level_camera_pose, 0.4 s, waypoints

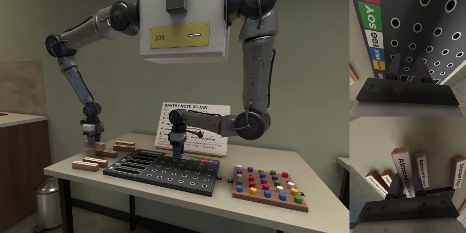R -417 305 938, 0 100 0, 40 0 92, 24. L 24 314 839, 0 100 0, -32 0 -95, 34. Camera 372, 0 16 99, 100 -2 0
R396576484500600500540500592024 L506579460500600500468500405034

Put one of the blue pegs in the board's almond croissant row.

R435576484501600500536499593000 L535579431500600500468500405034
